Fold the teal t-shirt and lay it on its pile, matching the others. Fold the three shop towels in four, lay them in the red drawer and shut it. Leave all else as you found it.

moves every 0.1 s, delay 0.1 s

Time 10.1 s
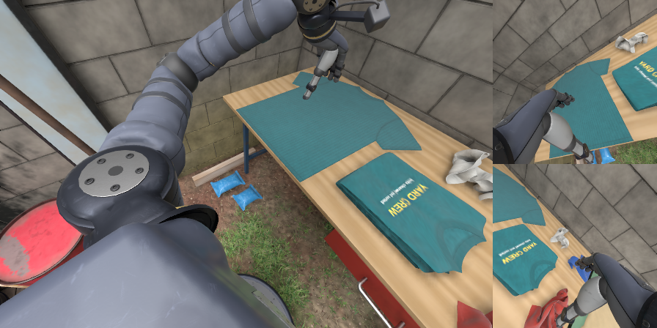C553 R635563256501600500574499567096t515488623i521606624m504606625r487607622l472604602e619559167 L546563358500600500426501433096t515512623i521394624m504394625r487393622l472396602e462555356 E548552

L511505507 B505501580
B506501581
B506501581
B505501581
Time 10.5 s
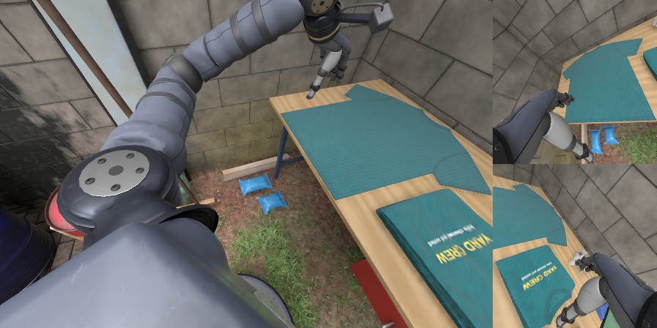C553 R638565259499600500574501567096t515488623i521606624m504606625r487607622l472604602e618560171 L549565361499600499426499433096t515512623i521394624m504394625r487393622l472396602e464556357 E548552

B504501580
B504501578
B504501574
B504501570
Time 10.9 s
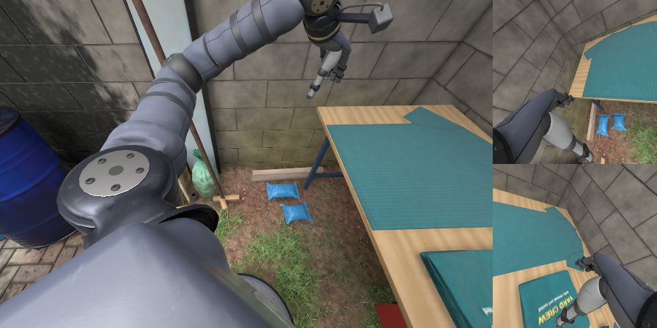C552 R638564259500600500574500567096t515488623i521606624m504606625r487607622l472604602e621560172 L549564361500600500426500433096t515512623i521394624m504394625r487393622l472396602e466556358 E548552

B503501566
B503501562
B503501556
L501499499 B503501550
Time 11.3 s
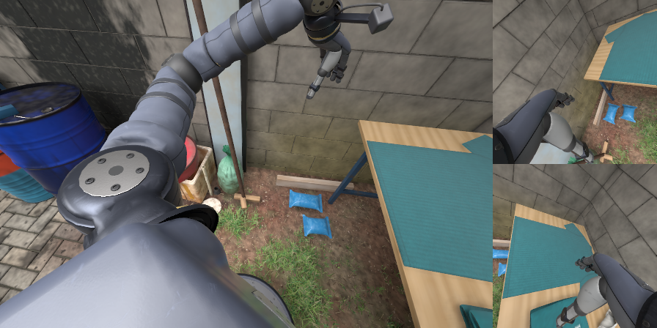C553 R638564259500600500574500567096t515488623i521606624m504606625r487607622l472604602e621560173 L549564361500600500426500433096t515512623i521394624m504394625r487393622l472396602e465556357 E548552

B502501543
R501500499 B501501535
L500499499 B501501528
R499499498 B501501520
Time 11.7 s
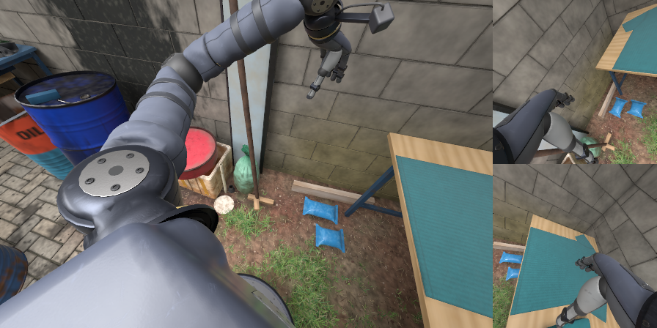C553 R638564259500600500574500567096t515488623i521606624m504606625r487607622l472604602e621560174 L549564361500600500426500433096t515512623i521394624m504394625r487393622l472396602e464556357 E548552

L501500499 B501501512
R502501498
B507501501
B518501500
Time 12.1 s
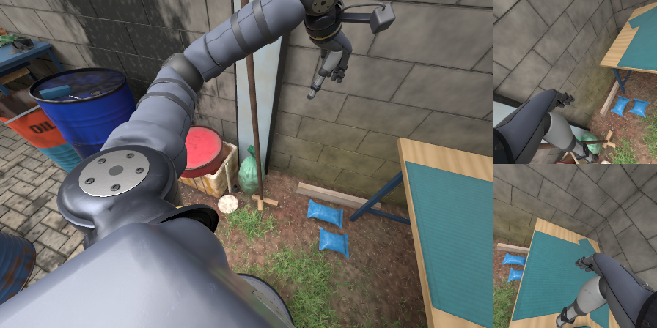C553 R639564259500600500574500567096t515488623i521606624m504606625r487607622l472604602e622560175 L550564361500600500426500433096t515512623i521394624m504394625r487393622l472396602e463556357 E548552

B530500497
B540500492
B549500493
R502501501 B556499495
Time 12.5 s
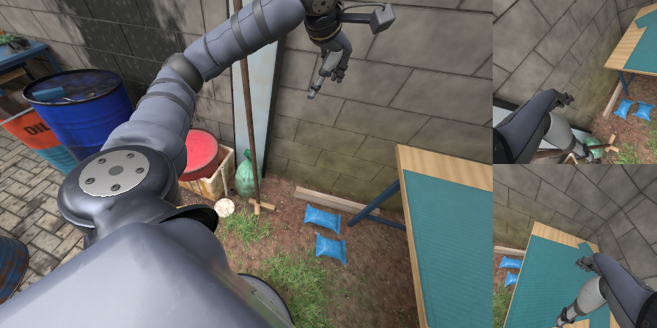C553 R639564259500600500574500567096t515488623i521606624m504606625r487607622l472604602e620560173 L550564361500600500426500433096t515512623i521394624m504394625r487393622l472396602e461556355 E548552

L501500500 B561499494
B564499496
B564499498
B561499498
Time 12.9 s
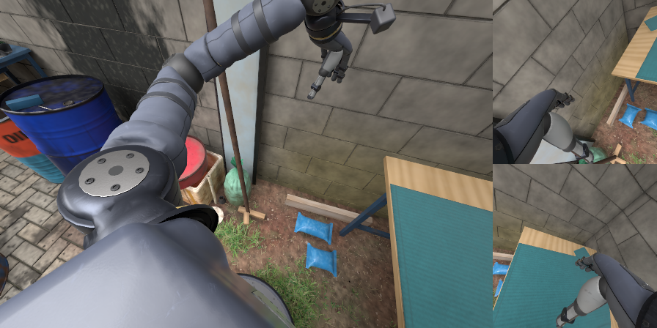C553 R638564259500600500574500567096t515488623i521606624m504606625r487607622l472604602e619560173 L550564361500600500426500433096t515512623i521394624m504394625r487393622l472396602e460556355 E548552

B556499498
B550499499
B541499500
B531499500
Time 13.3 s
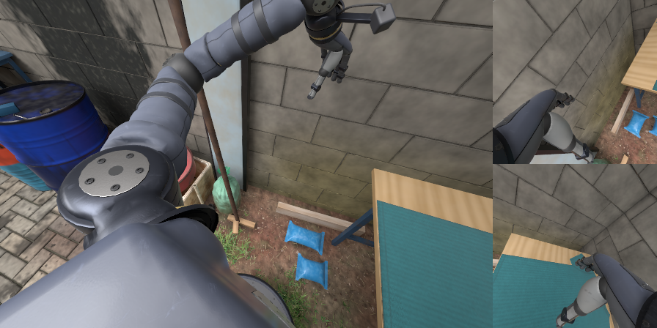C553 R638564259500600500574500567096t515488623i521606624m504606625r487607622l472604602e620560174 L550564361500600500426500433096t515512623i521394624m504394625r487393622l472396602e461556355 E548552

B519499501
B508499501
B502499495
B502499484
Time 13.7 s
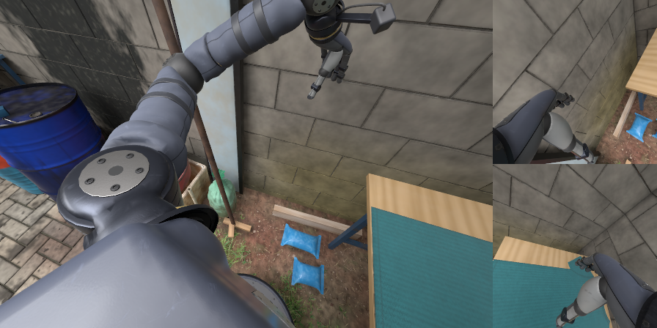C553 R638564259500600500574500567096t515488623i521606624m504606625r487607622l472604602e622560175 L550564361500600500426499433096t515512623i521394624m504394625r487393622l472396602e462556356 E548552

B504499470
R503502499 L504501500 B507499457
B509499446
B511498438
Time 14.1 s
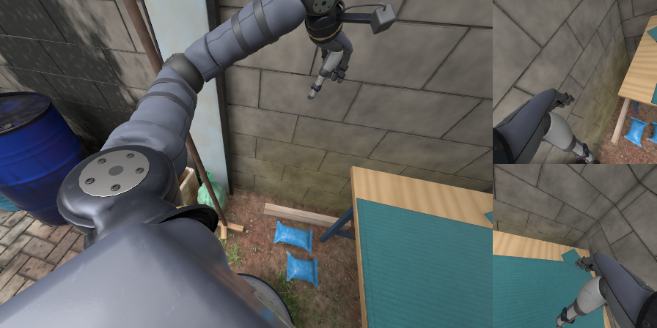C553 R638564258500600500574500567096t515488623i521606624m504606625r487607622l472604602e623560177 L550564360500600500426500433096t515512623i521394624m504394625r487393622l472396602e460556356 E548552

R500499498 B512498432
L500499499 B512498429
B512498428
B512498428
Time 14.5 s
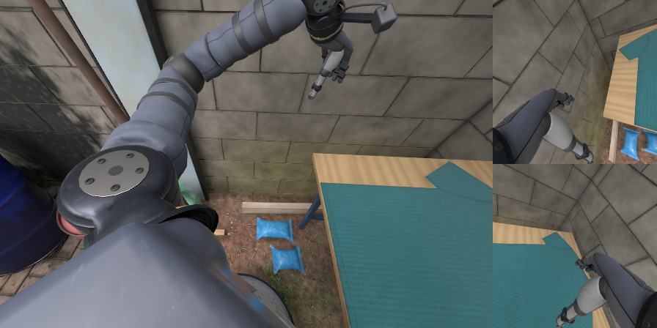C553 R638564258500600500574500567096t515488623i521606624m504606625r487607622l472604602e623560178 L550564360500600500426500433096t515512623i521394624m504394625r487393622l472396602e459556356 E548552

L500500499 B511498431
B510498436
B509498443
R499500500 B508499453
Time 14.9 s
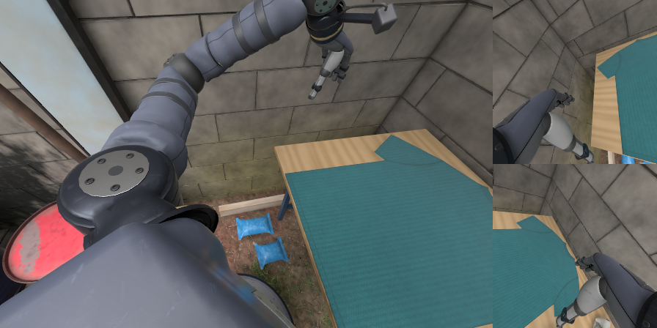C552 R638564258500600500574500567096t515488623i521606624m504606625r487607622l472604602e622560177 L550564360500600500426500433096t515512623i521394624m504394625r487393622l472396602e460556356 E548552

R499500501 B506499464
L498500501 B504499475
B502499487
R498499501 L497499501
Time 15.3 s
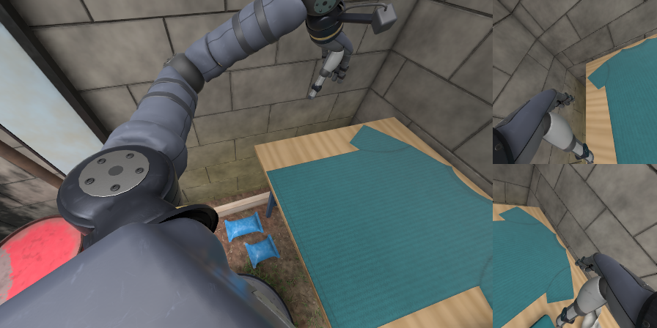C553 R638564259500600500574500567096t515488623i521606624m504606625r487607622l472604602e622560175 L550564360500600500426500433096t515512623i521394624m504394625r487393622l472396602e462556357 E548552

hold
hold
hold
hold
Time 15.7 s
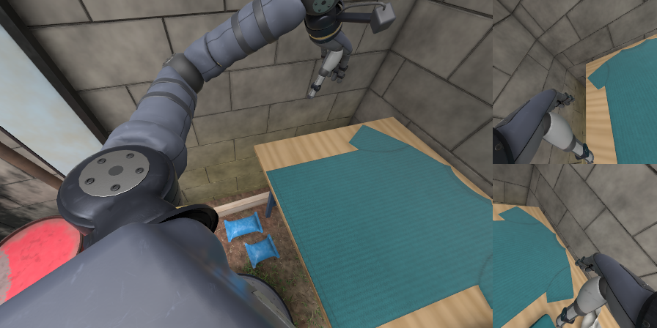C553 R638564259500600500574500567096t515488623i521606624m504606625r487607622l472604602e622560175 L550564361500600500426500433096t515512623i521394624m504394625r487393622l472396602e463556357 E548552

hold
hold
hold
B500500500 E496500
E478500
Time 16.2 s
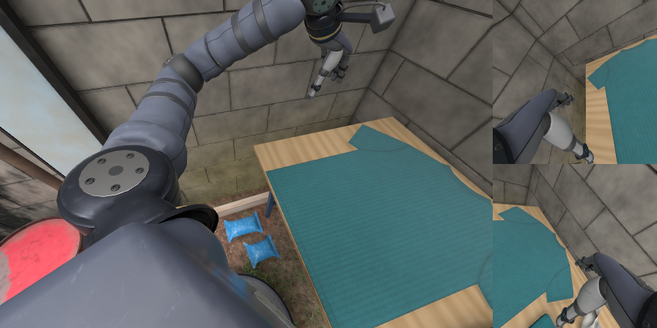C553 R638564259500600500574500567096t515488623i521606624m504606625r487607622l472604602e622560175 L550564361500600500426500433096t515512623i521394624m504394625r487393622l472396602e463556357 E548552

E449500
E415500
E386500
E367500
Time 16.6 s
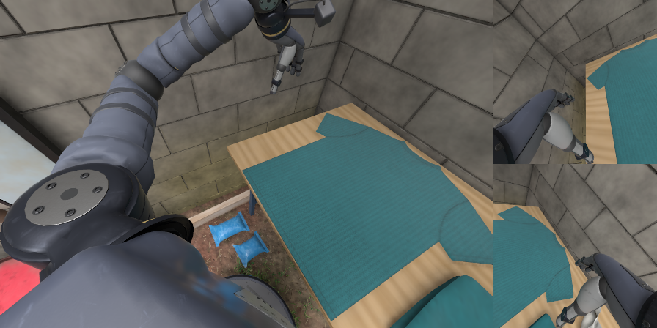C553 R627564291500600500556500583096t515488623i521606624m504606625r487607622l472604602e631560206 L517564369500600500444500417096t515512623i521394624m504394625r487393622l472396602e433556344 E534552

E362500
E371500
E394500
E428500
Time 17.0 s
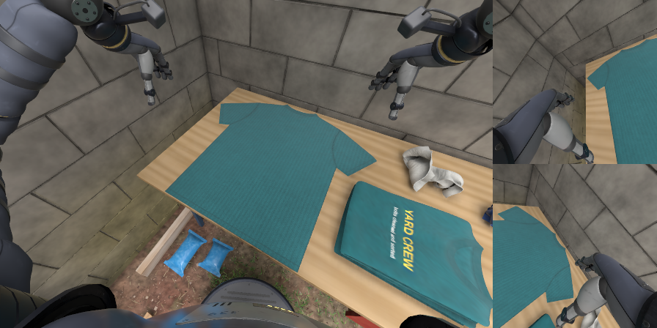C553 R572564351500600500501500600096t515488623i521606624m504606625r487607622l472604602e623560282 L437564355500600500499500400096t515512623i521394624m504394625r487393622l472396602e381556289 E501552

hold
hold
hold
hold
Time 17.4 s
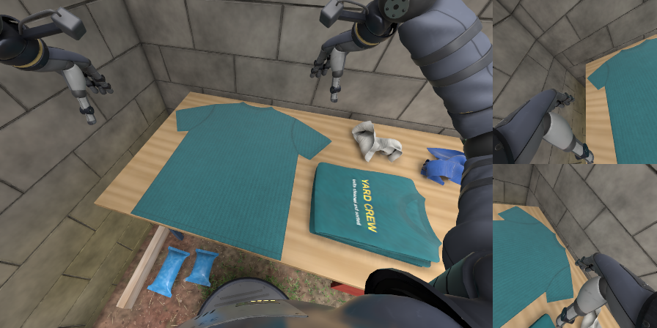C553 R549564362500600500483500599096t515488623i521606624m504606625r487607622l472604602e611560304 L415564341500600500517500401096t515512623i521394624m504394625r487393622l472396602e372556266 E490552

hold
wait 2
R502500502500502500500t500508501i500492501m500492500r500492500l500494503 L508503495500501500500t500492501i500508501m500508500r500509500l500506503
R505501505500504500500t500512501i500488501m500488500r500488500l500491505 L518506491500502500500t500489501i500512501m500512500r500512500l500509505
R509503508500506500500t500512501i500487501m500488500r500488500 L528509486500503500500t500488501i500513501m500512500r500512500
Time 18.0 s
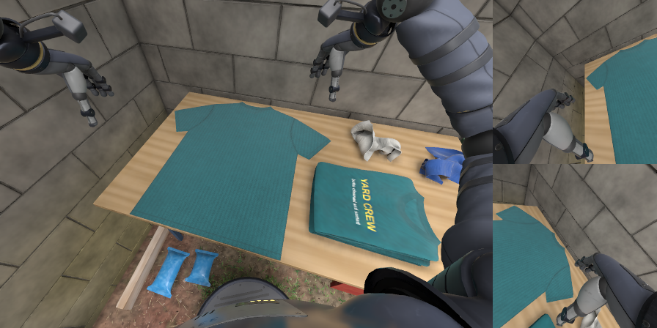C553 R549564363500600500485500599093t515493624i521600625m504602625r488602622l472601604e611560304 L417565340500600500516500401093t515507624i521400625m504398625r488399622l472399604e372556266 E490552

R512504510500508500500t500502500i500499500m500499500r500494500l501495502 L535512482500504500500t500498500i500501500m499500500r500506500l500505502
R512506511500509500500t500510501i500496500m500498500r500495500l501495502 L538514481500505500500t500490501i500504501m500502500r500505500l501505502
R511508511500509500500t500504500i500498500m500496500r500497500l500499500 L537515482500505500500t500496500i500502500m500504500l501500500
R510510511500509500500i500497500m500495500r500497500l500498501 L536516482499505500500m500505500l500502501
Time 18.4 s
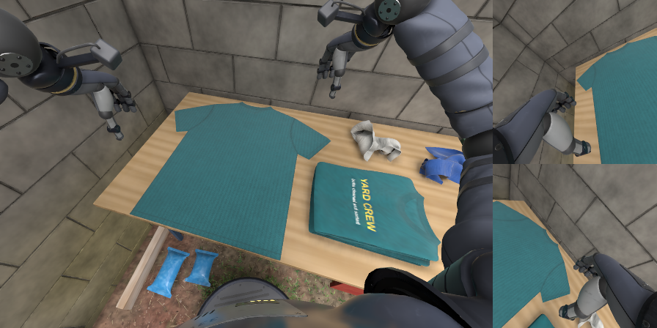C553 R554566368500600500497500600075t515503625i521592626m504595625r488592622l473593608e611560304 L433570332500600501510501401075t515497625i521408626m504405625r488408622l472407608e374559268 E490552

R510512510500509500500m500499500 L536517482499505500500t500500499i500501499m500504500r500501500
R510513509500509500500t500513500i500493500m500497500 L536517482500504499500t500494500i500501500
R510514509501509500500t499500500i500499500m500498500 L536518482500504499500t500482499i500508500m500505499
R509516509501509500500t500506500i500498500m500497500 L535519483500505500500t500501500i500501500m500501500e515503516
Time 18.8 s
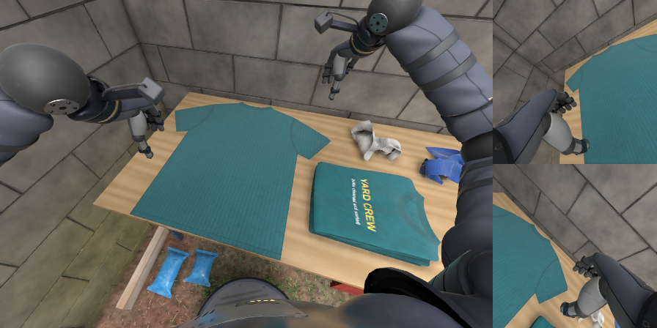C553 R558572372500600500510500599064t515510625i521587626m504590625r488590622l472592608e611562303 L448578324500600500504500400067t515492624i521410626m504410625r488410622l472408608e379562274 E490552

R509517508500509500500t500493500i500503500m500499500 L534519484500505500500e513495515
R509518508500509500500 L534519484500505500500e516498517
R509520508500509499500m500501500 L533520483499505500500e519506518
R509521508500509499500 L533521484499505500500e519503518
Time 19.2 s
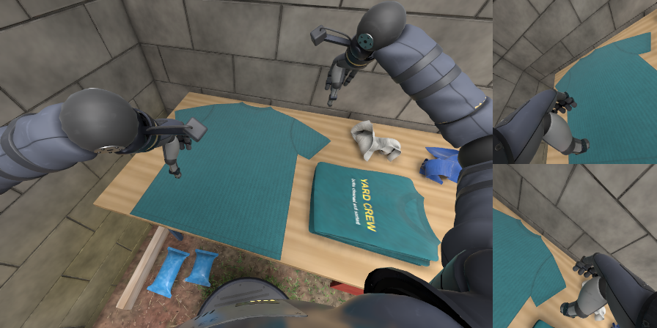C553 R562579376500600500524500597069t515505625i521589626m504589625r488590622l472592608e611564303 L464587317500600500496500400068t515495624i521411626m504411625r488410622l472408608e385563282 E490552

R508521508500509500500 L533522484500504500500e521498519
R507522507500509500500 L533522484500504500500e523504519
R507523507500509500500 L533522485500505499500e527512517
R507524506500509500500 L532523485500505499500
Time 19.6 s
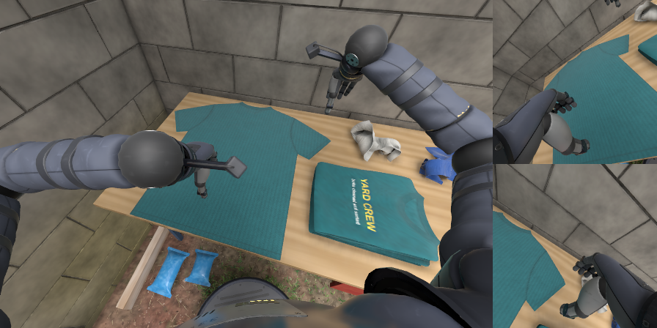C553 R566589379500600500537500593071t515504625i521590626m504590625r488590622l472592608e611568302 L478596310500600500489500401069t515495624i521411626m504411625r488410622l472408608e395564290 E490552

R508525506500509500500 L531523485500505500500
R507525506501509500500 L531523485500504500500
R507526506500509500500 L531523486500504500500
R507526506500509500500 L531524486500505500500
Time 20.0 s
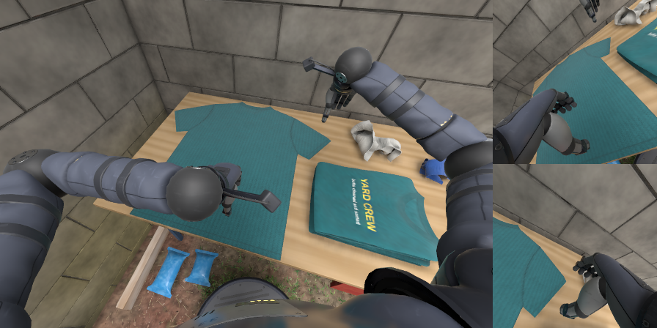C553 R569600382500600500550500587071t515504625i521590626m504590625r488590622l472592608e610571302 L492607304500600500482500402069t515495624i521411626m504411625r488410622l472408608e408571297 E490552

R506526506500509500500 L530525486500505500500
R505527505500509500500 L530525486500505499500e530514504
R506527504500509500500 L530525486500504499500e529513503
R507529504500509500500 L531525485500503500500
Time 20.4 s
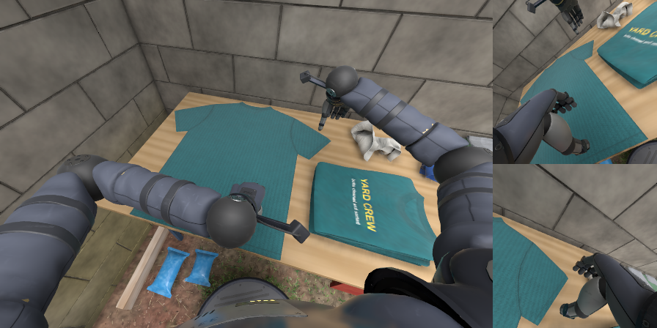C553 R572612384500600500562501579071t515504625i521590626m504590625r488590622l472592608e608575302 L506618298500600500475500403069t515495624i521411626m504411625r488410622l472408608e422579299 E490552

R506531504501508500500 L532526485500502500500
R505535504501507499500 L531528487e531526493
R504538504500507499500 L527529488e525538484
R502537502500505500500 L517528492e512539480
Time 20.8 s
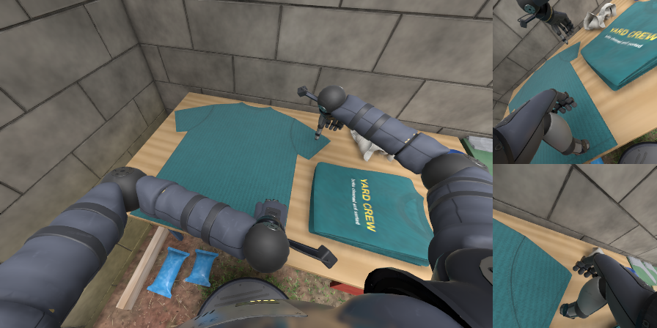C553 R574627386500600500570500571071t515504625i521590626m504590625r488590622l472592608e605580303 L520630292500600500473500404069t515495624i521411626m504411625r488410622l472408608e436587299 E490552

R501532500500503500500 L506525497e500530481
R500523500 L500520499e495520486
R500516500 L499515499e495514490
R499508500 L500508500500501500500e497508494
